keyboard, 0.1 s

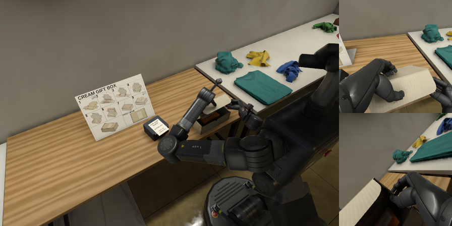R 328 826 868, -82 23 52, 52 -4 85, 5, tips 15 35 125, 21 56 125, 4 54 126, -12 51 121, -27 51 109. L 211 751 808, 55 81 21, 52 -14 -84, 58, tips 15 -10 124, 21 -83 126, 4 -83 125, -12 -84 122, -28 -85 109. Base. Camera 943, -3 72 69, 100 4 0

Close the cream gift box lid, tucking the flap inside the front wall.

R> d3 r1 s3 q3 z13 thumb 0 -6 0 index 0 6 0 middle 0 10 0 ring 0 5 0 little -1 10 0 L> x1
